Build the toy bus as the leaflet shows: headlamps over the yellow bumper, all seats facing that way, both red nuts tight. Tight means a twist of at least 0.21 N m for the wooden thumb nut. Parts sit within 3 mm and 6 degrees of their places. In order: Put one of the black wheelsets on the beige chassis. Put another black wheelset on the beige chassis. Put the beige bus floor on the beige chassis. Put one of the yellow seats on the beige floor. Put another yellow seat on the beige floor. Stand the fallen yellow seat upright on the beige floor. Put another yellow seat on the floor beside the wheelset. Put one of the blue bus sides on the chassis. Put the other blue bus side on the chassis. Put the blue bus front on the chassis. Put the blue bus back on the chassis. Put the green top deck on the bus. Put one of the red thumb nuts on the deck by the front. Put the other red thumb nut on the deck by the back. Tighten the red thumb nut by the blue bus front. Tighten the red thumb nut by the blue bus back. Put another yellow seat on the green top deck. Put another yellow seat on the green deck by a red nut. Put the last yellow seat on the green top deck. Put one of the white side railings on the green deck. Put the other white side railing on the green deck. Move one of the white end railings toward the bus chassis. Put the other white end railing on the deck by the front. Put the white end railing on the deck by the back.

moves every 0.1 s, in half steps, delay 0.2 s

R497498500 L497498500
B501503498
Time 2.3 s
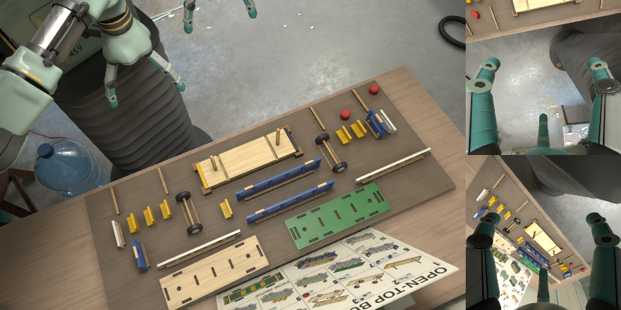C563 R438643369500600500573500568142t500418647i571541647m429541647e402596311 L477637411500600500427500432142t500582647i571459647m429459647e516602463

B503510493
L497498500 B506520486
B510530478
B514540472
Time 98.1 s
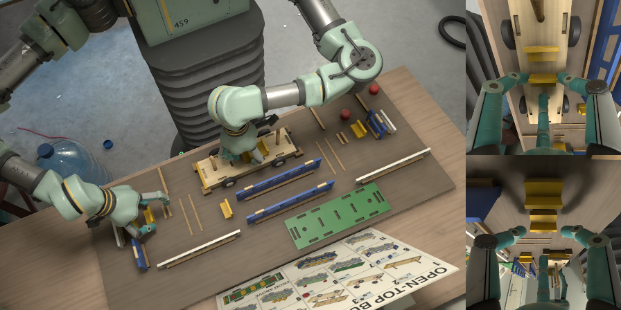C563 R428712319540590517508478597064t500460647i535520646m465520646e348637345 L486709355505600502577498436045t500535647i530482647m481489643e550653378

Lm494496502
hold
Lm498499500
hold
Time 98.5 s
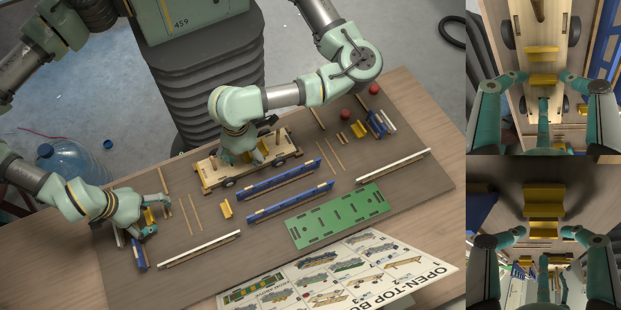C563 R428714319540590516508478597064t500460647i535520646m465520646e348638345 L486709355505600502577498436058t500538647i533481647m469482646e550653378

Rt500504500i497498500m503498500 L500494503t500499500
Rt500511500i491494500m510494500 L502480504
Rt500504499i496497499m505497499 L503464502500502500500
Rt500502500i498499500m502499500 L510452497499514502500
Rt500501500i499500500m501500500 L519448492499528502500
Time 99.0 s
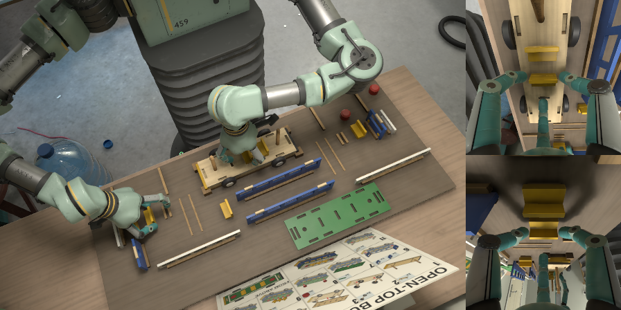C563 R428714319540590516508478597051t500467647i529517646m471517646e348638345 L486707356505600502577498436059t500537647i533481647m468481646e550652377

Rt500507499i494496499m506496499 L527458488499542502500
Rt500511497i488493496m512493496 L531470486499548502500
Rt500512496i486491495m513492495 L534482485500550503500
L535488484500552503500
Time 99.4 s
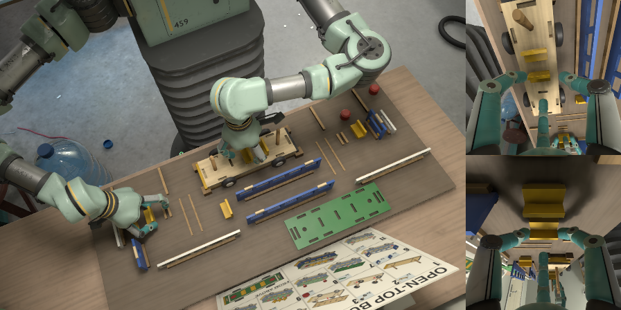C563 R428714319540590516508479597045t500469646i528518646m476514645e348638345 L490701354504600501564498423059t500537647i533481647m468481646e553645377

Rt500511497i488488496m506497499 L533492483499552502500
L533494483499552502500
R502496504i489487495m501499500 L532494484500552500500
R502494504 L532494484499552502500
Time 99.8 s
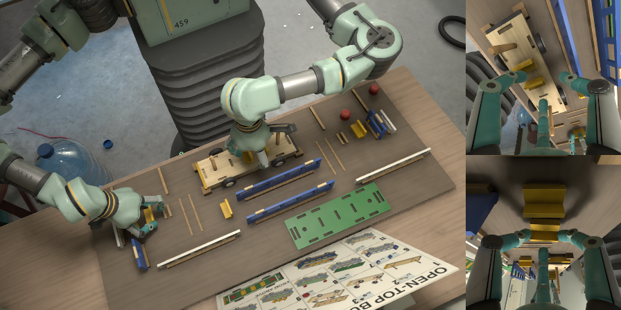C563 R428714318540590516508479597036t500470646i525519646m485509642e348638345 L494700351503600500543499410059t500537647i533481647m468481646e556641379

R502486504t500509497i492488496m498501500 L534494485499552502500
R502474504t500508498i493489497m497502502 L535494484500550503500
R511450508501500498500t500507498i494489497m496502502 L535492484500550503500
R522430517 L535494484502550501500
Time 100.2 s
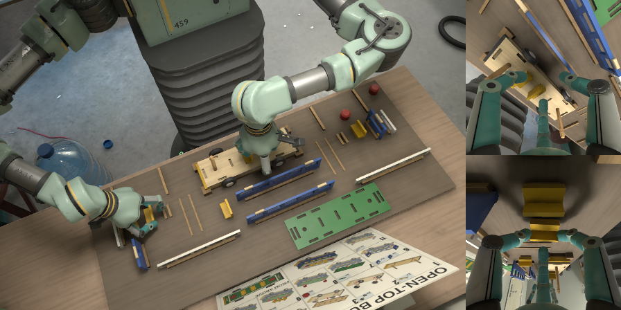C563 R428714319540590516508478597036t500470646i525519646m485508642e348638345 L499699348503600499516499401059t500537647i533481647m468481646e560638380

R547418533i495489497 L532494484500552500500
R573414550501500498500m499501500e527470475 L533494483500552500500
R595418564502500497500 L533494483499552502500
R605422570i493489497 L535494484500552503500
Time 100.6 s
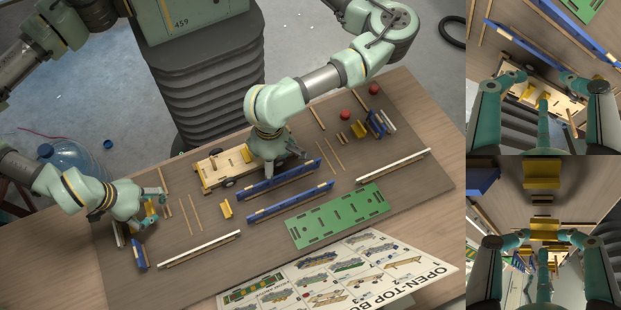C563 R432704321541590517508478597039t500469647i526518646m482510644e347635345 L504699345502600499489500401059t500537647i533481647m468481646e563634382

R610426573501500496500t500509497i491488496m502499499 L535492484500552503500
R612428574501500496500t500510497i490488496m503498499 L532494484502552501500
R610428576 L531494486500548500500
R610430576502500497500 L527494488500542500500
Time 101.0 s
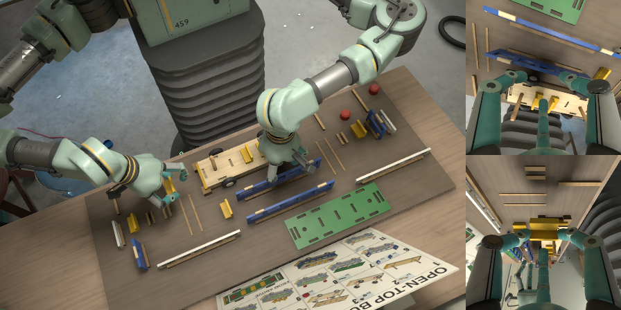C563 R448692331542589517508477597039t500469647i527517646m483510643e354631339 L509698342500600499462500408059t500537647i533481647m468481646e565631384

R614434578502500497500i491488496e605472447 L522494491500532500500
R615450580502500494500t500509497i492488496m499501500 L515496494500522500500
R609490575t500508498i493489497m498501501 L510496497500514500500
R597534568i494490497m497502501
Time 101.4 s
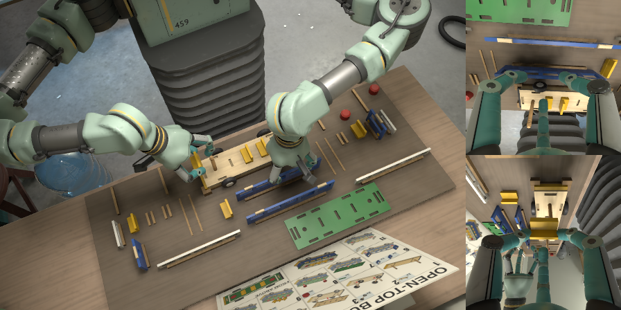C563 R466681343544588518508476597037t500469647i527517646m485509643e368628331 L513698340500600500442500418059t500537647i533481647m468481646e566629385

R571578549502500497500
R543602533
R518606516i494490497
R507594508
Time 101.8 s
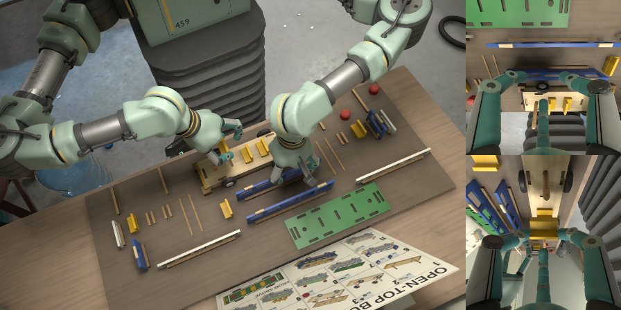C563 R480687352545587519507475597040t500469647i527517646m482510644e385630325 L514697339500600500439500421059t500537647i533481647m468481646e566628385

R500570503i493489497m501500500e505540504 L498498503
R500546503e503526502
R499524504t500509497i492489496m501499499
R500510503
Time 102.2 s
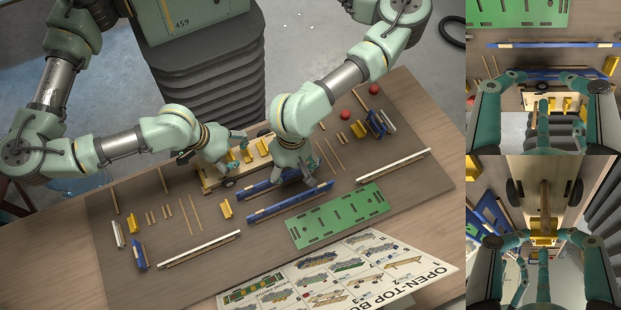C563 R482701353546587519507475596040t500469647i528517647m482511644e388641325 L514697339500600500439500421059t500537647i533481647m468481646e566628385

Rt500508497i492490496
Ri492489496
Rt500510497i491489496m501500500
Rt500511496i489487495m502499499
Rt500512496m503498499
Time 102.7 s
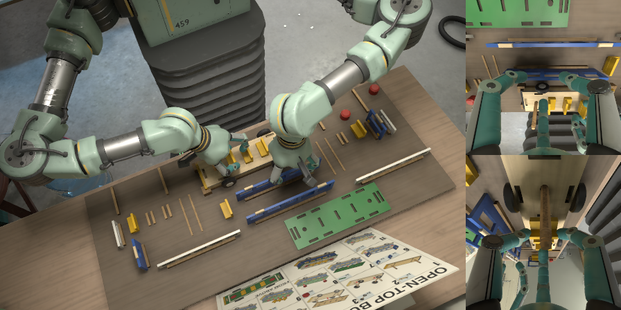C563 R482704353546587519507475597039t500469647i527517646m483510643e388642325 L514698339500600500439500421059t500537647i533481647m468481646e566628385

hold
R500500503496500505500 Lt500491500i492505500m507504500
R502500504495500514500 Lt500488500i489507500m510506500
R505502506492500521500t500511497m499500501 Lt500488500i489507500m510506500
R508504506492500524500 Lt500494500m509505500
R508504506490500523500t500510497i490488496m499501501 Lt500495500i495503500m504502500
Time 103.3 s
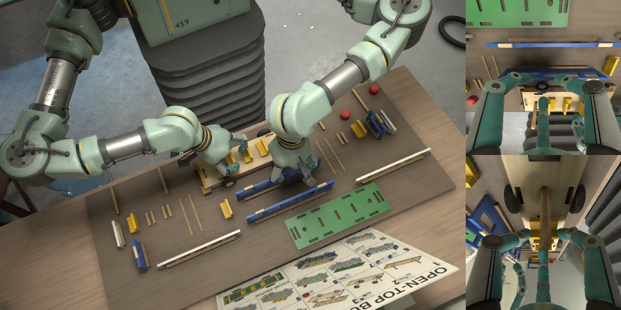C563 R482704353543589518508477597037t500470646i527517646m486508642e389642325 L514698339500600500439500421042t500528647i525485647m474485647e566628385

R505504504493500520500t500509497i491488496m499501500 Lt500499500i499501500
R502504504i492489497m498502501 Lt500495498i494503497m504502498
R500504503497500508500t500508498i493490497m497502501 Lt500498500i498501500m502501500
R500506503 Lt500496499i494503498m505503498
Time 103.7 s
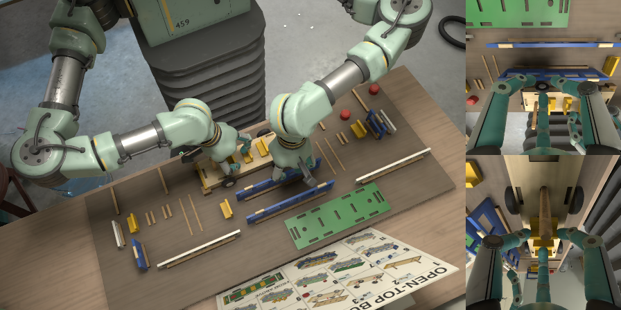C563 R483705354532594514510482598038t500469647i528517646m485509643e398638323 L514698339500600500439500421030t500523647i520489647m480488647e566628385

R499508502t500507498 Lt500494498i491505497m508505497
R499508502 Lt500501501i501499501m500500501
R499510502 Lt500503501
R500508503 Li506497502
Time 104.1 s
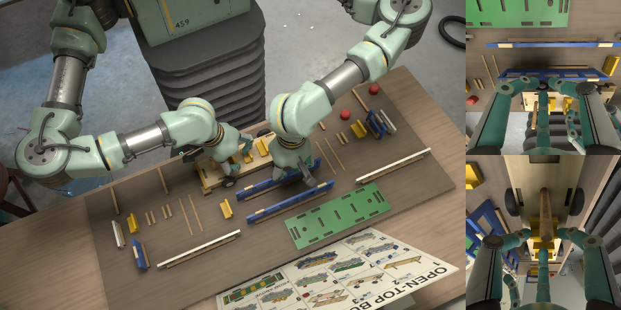C563 R483706353530595513511483598040t500469647i528517647m482510644e400638323 L514698339500600500439500421016t500517645i513493644m486492644e566628385

R500506503t500509497i492489496
hold
Rm501500499
Ri491488496m501499499
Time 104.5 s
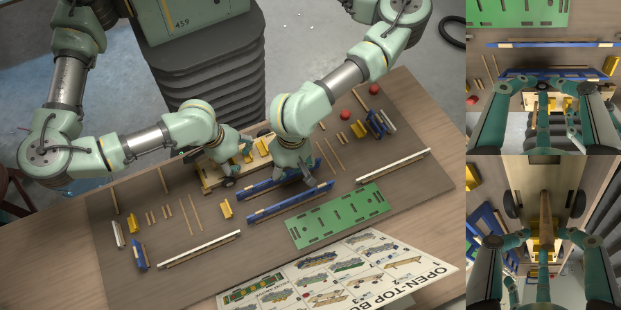C563 R483708353530595513511483598040t500470646i528517646m482510644e400639323 L514698339500600500439500421025t500521646i518490646m483490647e566628385

Rt500509497i490488495m502499499
Rt500510497i489487495m503498499
hold
Ri489486495
Ri490487495 L499496502
Rt500509497m499501500
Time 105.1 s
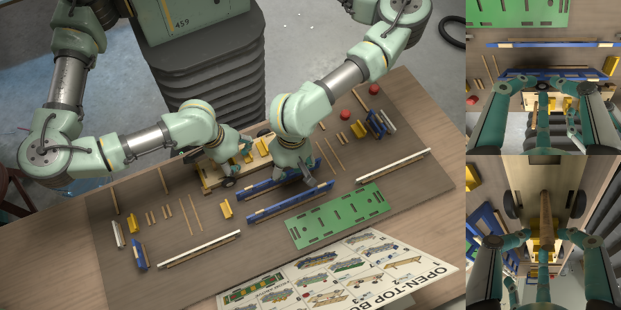C563 R483708353530595513511483598037t500470646i527517646m485509642e400639323 L514698339500600500439500421025t500521646i518490646m482490647e566628385

Ri491488496m498501501
Ri492488496 L499498502
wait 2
Rt500504499i495494498 L500514503
Rt500499500i499500500 L499532504500498500500
Rt500498500i501501500m499501500 L499550504
Rt500497500i503501500m497502500 L499556504
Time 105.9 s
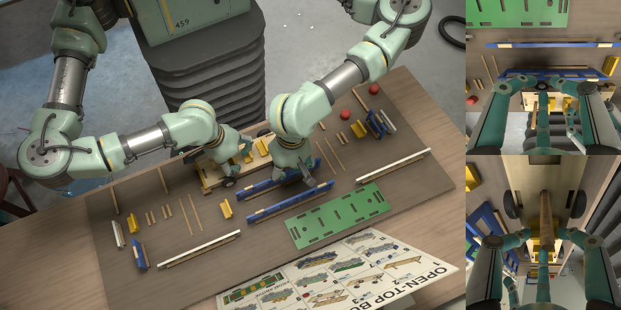C563 R483708353530595513511483598038t500470646i528517646m484509643e400639323 L514698339500600500439500421025t500521646i518490646m482490647e566628385

Rt500497500i504501500m496502500 L500548503
Rt500493500i508503500m488507502 L500536503
Rt500493500m486508503 L500520503
Ri504501500m487508503
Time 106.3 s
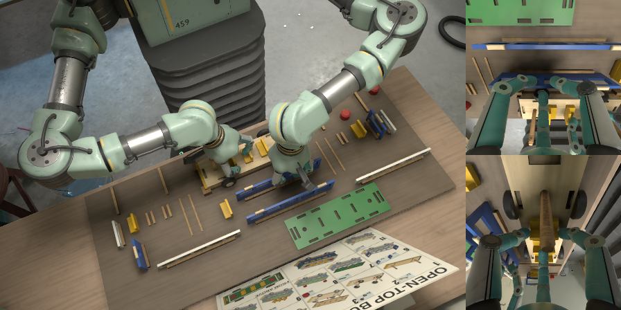C563 R483708353530595513511483598044t500466646i530519646m482511643e400639323 L514706339500600500439500421025t500521646i518490646m482490647e566633385

Rm491505502
Rt500499500
hold
L499498502
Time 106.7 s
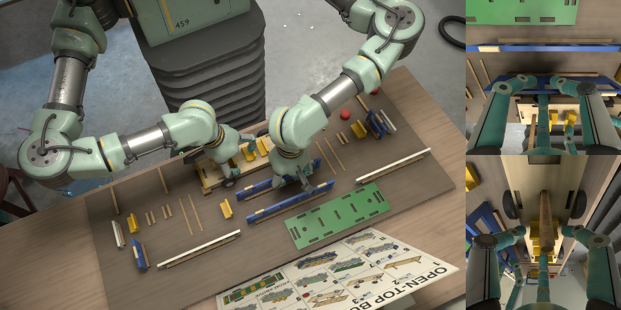C563 R483708354530595513511483598064t500460647i536521646m467519646e400639323 L514709339500600500439500421025t500521646i518490646m482490647e566635385

Le497508498
hold
R499488502 Lt500495500i496502500m505503500
R498472503
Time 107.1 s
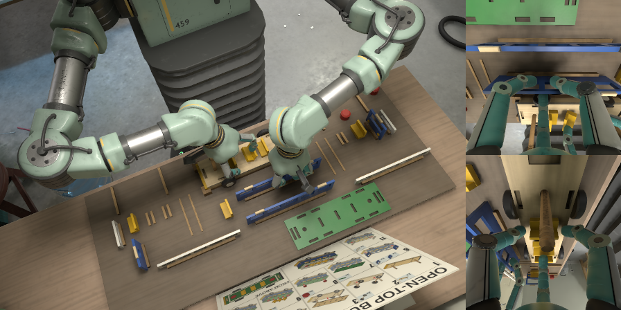C563 R483708353530595513511483598065t500459647i536521646m465520647e400639323 L514709339500600500439500421025t500521646i518490646m482490647e566635385

R500450497500494500500 Lt500495500i496502500
R502430487498482503500e505442496 Lt500495500i496502500m505503500
R505428474496470505500e511428496 Lt500495500i496502500m505503500
R508438463495460506500e521428498 Lt500495500i496503500m505503500
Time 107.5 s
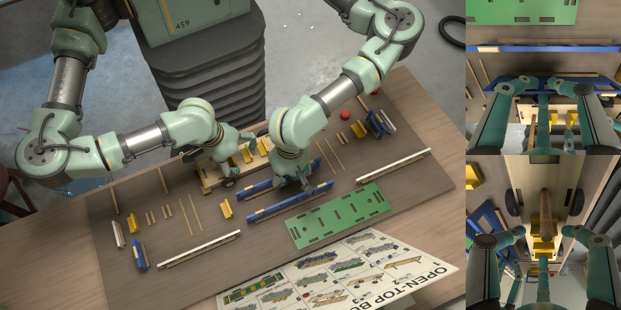C563 R482705353530595513510483598065t500459647i536521646m465520647e400637323 L514709339500600500439500421017t500516646i515491647m487492647e566636385

R507458458496454509500e524444498 Lt500495500i495503500m501501499
R508470456496452509500 Lt500494500i495503500
R507478455494452508500 Lt500494500i497501500
R508484456492450507500 Lt500495499i498501499m503502499
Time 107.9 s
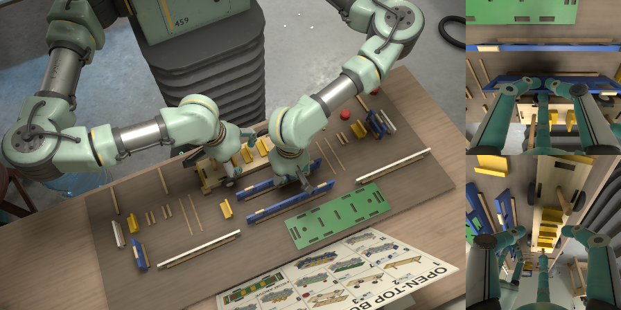C563 R483695348524596516493485599065t500459647i536521646m465520647e402627322 L514709339500600500439500421009t500512647i511494647m489494648e565635385

R507484455491450506500 Lt500495497i493504496m509505496
R508486456490450507500 Lt500491494i487507492m515509492
R507486455490450507500 Lt500488492i483509489m519511488
R505486456491452506500
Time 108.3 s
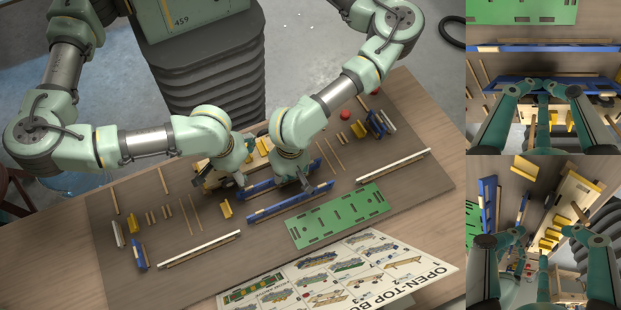C563 R484693341516597518468488594065t500459647i536521646m465520647e407621322 L514709339500600500439500421004t500507647i509496647m488493648e565635385

R507486455491452506500 Lt500488493m519511488
R505486456489452504500
R507486455489450504500
R507486455489450502500
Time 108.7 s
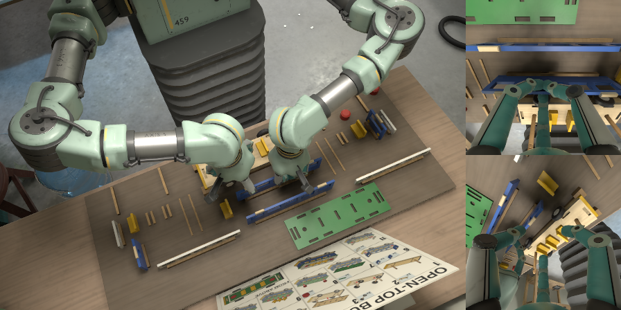C563 R485691334508598517445490583065t500459647i536521646m465520647e412617323 L514709339500600500439500421001t500506646i507497646m489494647e565635385

R505488456489450502500
R505486456489450502500
R505488456489450502500
R505488456489450502500
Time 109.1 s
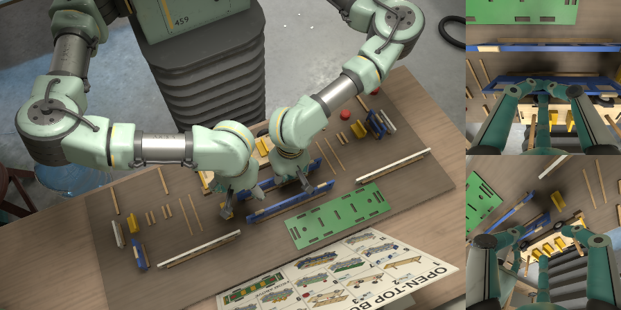C563 R486689326502599512425494566065t500459647i536521646m465520647e416613323 L514709339500600500439500421001t500506646i507497646m489494647e565635385

R505488456488452499500
R505490456488452499500
R504494458490454497500
R505500461490456497500
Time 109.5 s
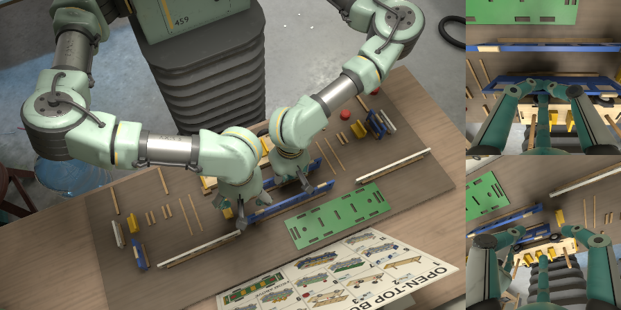C563 R487688318499600506409497540065t500459647i536521646m465520647e420610324 L514709339500600500439500421001t500506646i507497646m489494647e565635385

R503506467492464497500
R502510477494472498500
R501512486496482499500
hold
